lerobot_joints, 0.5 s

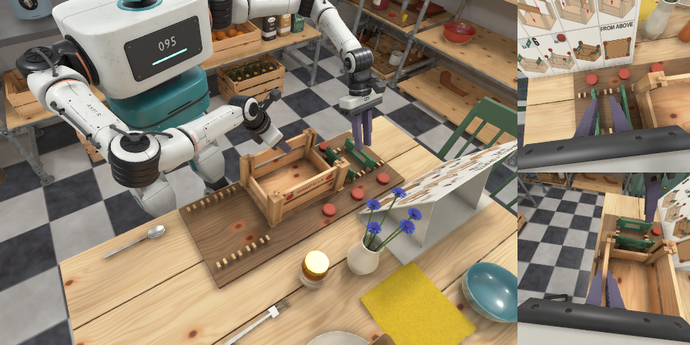R joints 83 3 -102 99 -117 48 31, 378 201 118, 15 55 -82, 96 -27 0, 8. L joints 81 69 -92 96 -100 56 14, 553 378 124, 41 -11 -91, -27 -96 0, 27. Torso joints 358. Base. Camera 774 -357 801, -43 47 -77, 73 68 1
{"right_j1.pos": 82.7, "right_j2.pos": 2.6, "right_j3.pos": -101.8, "right_j4.pos": 98.5, "right_j5.pos": -116.8, "right_j6.pos": 47.8, "right_j7.pos": 31.3, "right_grip.pos": 6, "left_j1.pos": 81.0, "left_j2.pos": 69.4, "left_j3.pos": -92.0, "left_j4.pos": 96.1, "left_j5.pos": -100.3, "left_j6.pos": 55.7, "left_j7.pos": 13.9, "left_grip.pos": 21, "t1.pos": 358.3, "forward.pos": 0.0, "left.pos": 0.0, "turn_left.pos": 0.0}

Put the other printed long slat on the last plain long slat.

{"right_j1.pos": 81.7, "right_j2.pos": 2.5, "right_j3.pos": -102.4, "right_j4.pos": 97.8, "right_j5.pos": -117.7, "right_j6.pos": 47.1, "right_j7.pos": 31.1, "right_grip.pos": 21, "left_j1.pos": 81.0, "left_j2.pos": 69.4, "left_j3.pos": -92.0, "left_j4.pos": 96.1, "left_j5.pos": -100.3, "left_j6.pos": 55.7, "left_j7.pos": 13.9, "left_grip.pos": 21, "t1.pos": 358.3, "forward.pos": 0.0, "left.pos": 0.1, "turn_left.pos": 0.0}
